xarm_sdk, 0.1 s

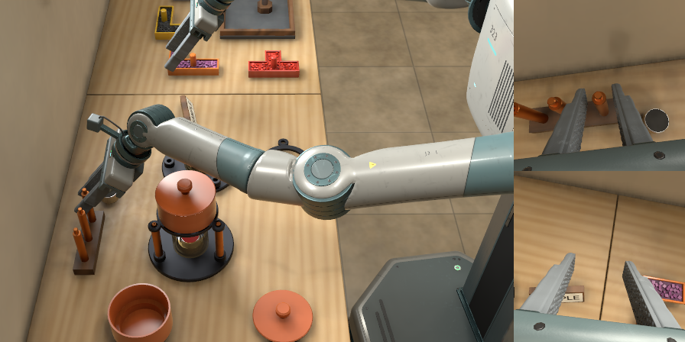R 725 -411 140, 58 -5 -82, -9 -100 0, 64. L 928 -31 83, 61 -7 -79, -12 -99 0, 34. Base. Camera 713 888 1122, -10 -67 -73, -99 14 1
right.set_servo_cartesian([724.9, -410.9, 140.5, -179.7, -35.3, -5.4])
right.set_gripper_position(425)
left.set_servo_cartesian([928.3, -30.7, 83.4, -179.8, -38.1, -6.8])
left.set_gripper_position(225)
base.move(0.0, 0.0, 0.0)

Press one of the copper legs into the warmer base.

right.set_servo_cartesian([724.8, -410.9, 140.6, -179.7, -35.3, -5.4])
left.set_servo_cartesian([928.9, -31.7, 79.8, -179.7, -38.2, -6.9])
base.move(0.1, 0.0, 0.0)
